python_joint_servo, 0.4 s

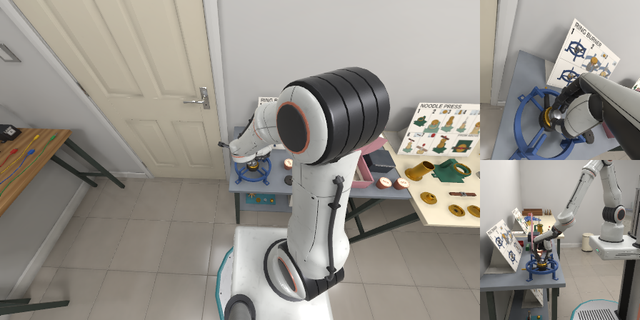R joints -26 17 133 -92 37 118, 539 115 101, 4 -3 -100, 88 -48 5, 20, tips 22 41 177, 34 82 179, 9 84 179, -14 57 94, -31 56 85. Torso joints 573. Base. Camera 14 160 829, 58 3 -81, 5 -100 0
arm.servo_j([-0.457, 0.294, 2.319, -1.602, 0.651, 2.064])
arm.gripper.move(0.020)
arm.move_thumb(0.022, 0.041, 0.177)
arm.move_index(0.034, 0.082, 0.179)
arm.move_middle(0.009, 0.084, 0.179)
arm.move_ring(-0.014, 0.057, 0.094)
arm.move_little(-0.031, 0.056, 0.085)
torso.move(0.573)
base.move(0.000, 0.000, 0.000)

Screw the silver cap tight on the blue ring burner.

arm.servo_j([-0.447, 0.282, 2.339, -1.644, 0.611, 2.087])
arm.gripper.move(0.002)
arm.move_thumb(0.024, 0.066, 0.170)
arm.move_index(0.031, 0.070, 0.174)
arm.move_middle(0.008, 0.071, 0.173)
arm.move_ring(-0.014, 0.057, 0.090)
arm.move_little(-0.030, 0.057, 0.081)
